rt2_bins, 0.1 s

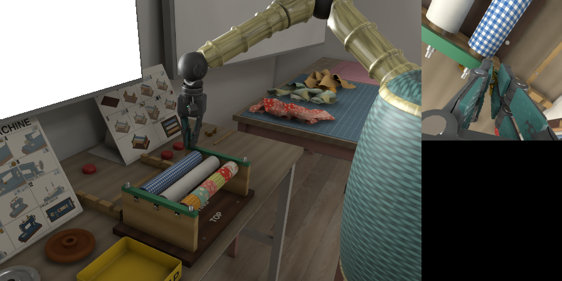R 701 -23 895, 0 1 -100, 91 41 0, 10. Base. Camera 19 851 1394, 52 -75 -41, -81 -58 4

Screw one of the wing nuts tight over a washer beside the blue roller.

0 128 128 127 128 128 89 240 128 128 128
